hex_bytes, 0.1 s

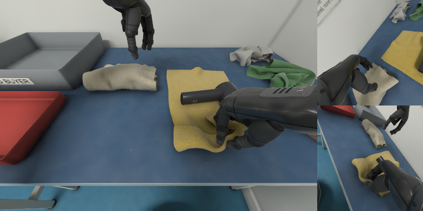R 132 209 97, 0 100 -5, -56 5 83, 0, tips 17 36 125, 24 49 125, 6 49 125, -10 43 56, -22 42 51. L -48 129 322, 0 100 0, -38 0 -93, 49, tips 15 -15 124, 24 -78 126, 6 -78 125, -10 -40 66, -21 -39 59. Base. Head 0 20. Camera 1032, 0 75 66, 100 0 0

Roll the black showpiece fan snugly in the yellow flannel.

8067FE809800800800FFF8008008008008008008008008008008008008008008008008008008008008007E5800800800800800800800800800800800800800800800800800800800800
